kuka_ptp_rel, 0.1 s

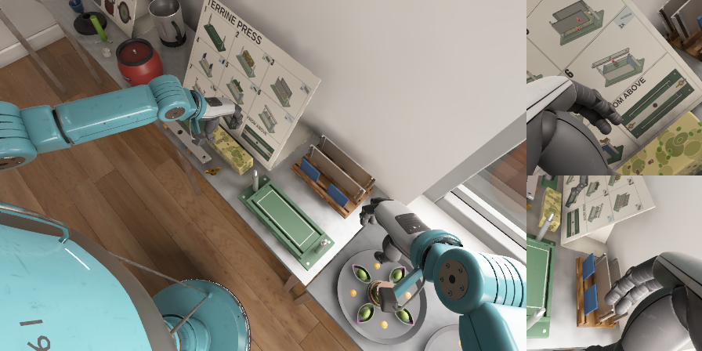R joints 55 45 -77 88 76 -41 -18, 480 -178 257, 0 -1 -100, 58 82 -1, 48, tips 15 16 124, 24 80 125, 6 79 125. L joints 13 20 -22 77 11 -47 21, 478 258 122, -1 0 -100, -100 0 1, 62, tips 15 -9 124, 24 -86 125, 6 -86 125. Torso joints 558. Base. Camera 233 -136 788, 31 31 -90, 73 -68 2

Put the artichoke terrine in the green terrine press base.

R: PTP_REL {A1 -1.58, A2 -0.74, A3 1.70, A4 -5.47, A5 6.79, A6 -1.85, A7 -12.24}
R: GRIP(55.3)
L: PTP_REL {A1 0.73, A2 -0.73, A3 -0.21, A4 -3.02, A5 -0.12, A6 2.08, A7 -0.35}
L: GRIP(64.5)
